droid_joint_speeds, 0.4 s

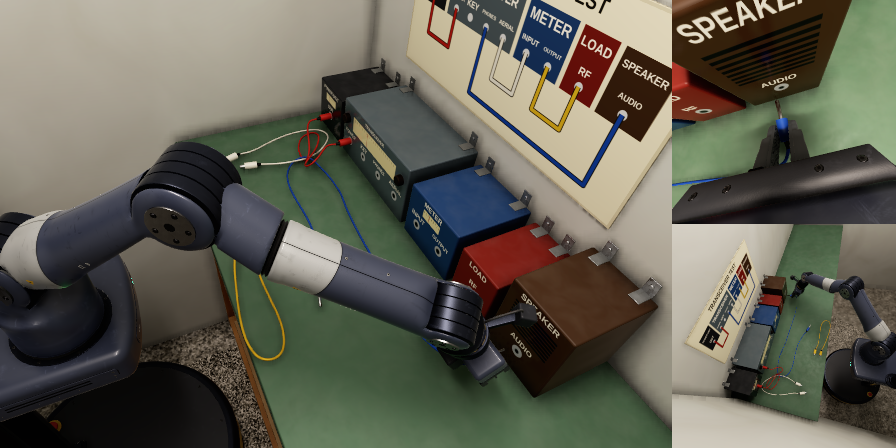R joints 36 62 45 24 50 -48, 679 -360 61, 51 1 -86, 1 -100 -1, 16. Torso joints 510. Base. Camera 293 -584 730, 31 62 -72, 91 -41 4

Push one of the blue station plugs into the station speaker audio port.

[0.02, 0.04, -0.06, 0.07, -0.02, -0.08, 1.00, 0.000, 0.000, 0.000, 0.000]
